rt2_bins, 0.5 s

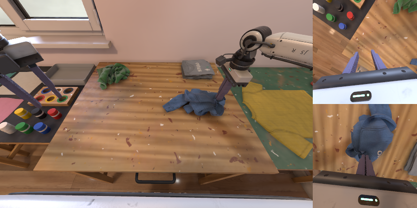R 526 -299 905, -1 0 -100, 100 1 -1, 3. L 392 364 1030, 0 0 -100, 71 -70 0, 49. Base. Camera 147 1 1306, 63 1 -77, 1 -100 0

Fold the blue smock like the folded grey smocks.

0 127 97 95 128 128 128 255 128 128 128 128 128 128 157 128 128 128
